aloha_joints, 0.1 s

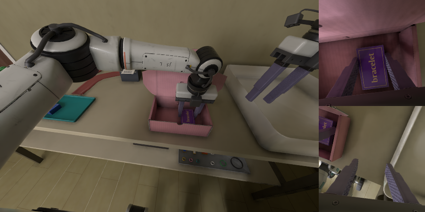R joints 114 51 -93 86 -67 101 -154, 482 -274 162, -1 17 -99, 20 -96 -17, 60. L joints 105 0 -102 77 -85 79 -101, 502 -62 26, 21 1 -98, 3 -100 0, 56. Torso joints 195. Base. Head 9 43. Camera 152 12 389, 72 11 -68, 15 -99 0
[1.830, -0.008, -1.779, 1.346, -1.479, 1.385, -1.770, 0.44, 1.998, 0.894, -1.629, 1.493, -1.175, 1.767, -2.682, 0.47, 0.195, 0.000, 0.000, 0.000, 0.151, 0.752]

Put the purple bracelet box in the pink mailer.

[1.826, -0.007, -1.781, 1.346, -1.482, 1.382, -1.770, 0.56, 1.998, 0.894, -1.629, 1.492, -1.175, 1.767, -2.683, 0.47, 0.195, 0.000, 0.000, 0.000, 0.150, 0.752]
